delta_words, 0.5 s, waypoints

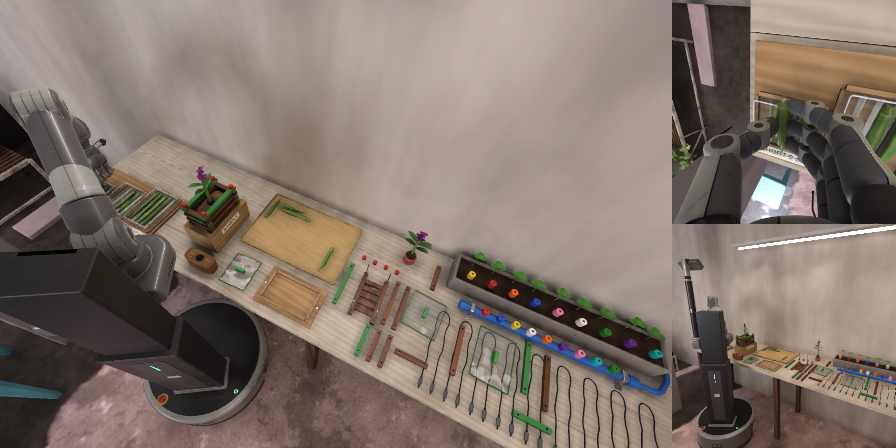R -1007 1046 971, -25 96 10, 90 27 -35, 8, tips 0 -18 176, 30 13 179, 0 13 178, -30 12 179. Base. Camera 1139, 5 81 58, 100 -6 0

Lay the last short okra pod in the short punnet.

R left 61 down 29 near 11 tipaway 1 cw 6 tipleft 1 close 8t500506498i500496498m500498499r500495498 B500500500
